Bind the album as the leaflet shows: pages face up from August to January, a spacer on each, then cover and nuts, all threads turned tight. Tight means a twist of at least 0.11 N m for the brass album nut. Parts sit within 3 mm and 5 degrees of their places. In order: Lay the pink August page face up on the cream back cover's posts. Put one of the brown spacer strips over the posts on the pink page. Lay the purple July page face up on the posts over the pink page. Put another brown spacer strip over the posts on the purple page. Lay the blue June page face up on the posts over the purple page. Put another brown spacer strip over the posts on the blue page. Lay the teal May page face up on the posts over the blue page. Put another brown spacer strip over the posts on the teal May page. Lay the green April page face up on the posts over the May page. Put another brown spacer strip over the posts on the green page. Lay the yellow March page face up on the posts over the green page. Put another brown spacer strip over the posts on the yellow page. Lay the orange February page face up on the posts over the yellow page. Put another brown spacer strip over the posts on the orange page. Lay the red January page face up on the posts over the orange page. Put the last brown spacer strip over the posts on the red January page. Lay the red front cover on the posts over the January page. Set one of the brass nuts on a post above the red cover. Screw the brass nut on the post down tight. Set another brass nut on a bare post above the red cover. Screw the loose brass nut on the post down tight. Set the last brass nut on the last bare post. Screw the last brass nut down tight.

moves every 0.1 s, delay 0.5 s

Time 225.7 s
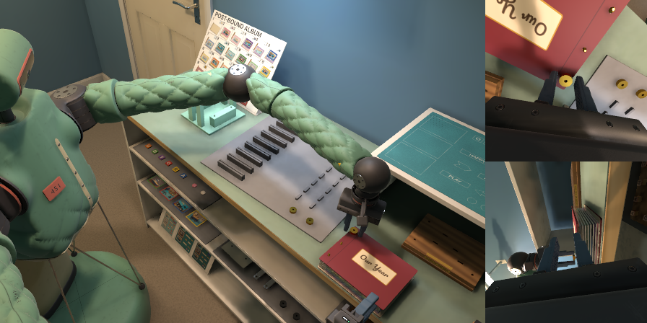C543 R580722369575499567507599493026e426672299 L580725422500600500409500542030e499664521

L499499501500448500500
L499497501500468500500
hold
L500499502
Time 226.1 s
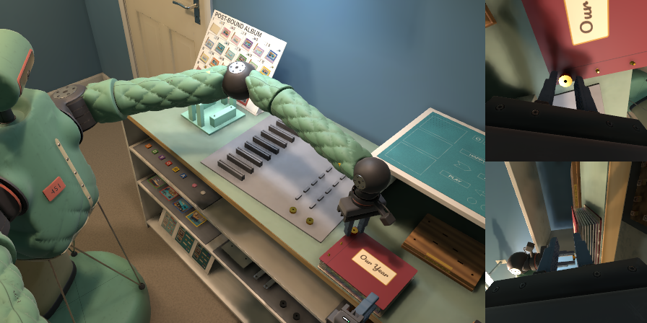C543 R580722369575499567507599493026e426672299 L580725422500600500406501466030e499661521

L500499501500500500470
hold
hold
hold
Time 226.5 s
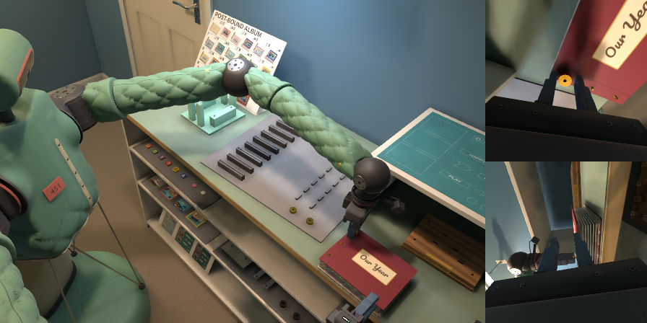C543 R580722369574499567507599493026e426672299 L580725422500600500441500419030e498658520

hold
hold
L498498501500522500500
L498498501500544500500
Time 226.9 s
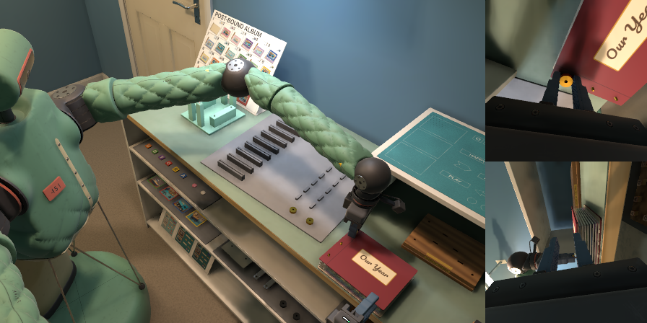C543 R580722369574499567507599493026e426672299 L580725422500600500442500419021e498658519

L499498502499553500500
L499498502499554500500
L499498501500554500500
L498498500500555500500
L499498500499553500500e503513489
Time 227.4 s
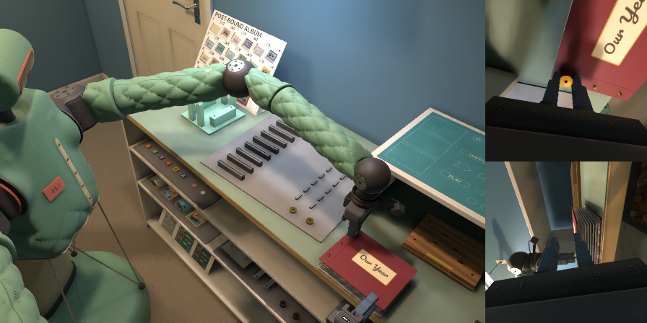C543 R580722369575499567507599493026e426672299 L580725422500600500426500432021e498659520

L499498501499554500500
L499498501500553500500
L499498501500555500500
L499498500500555501500
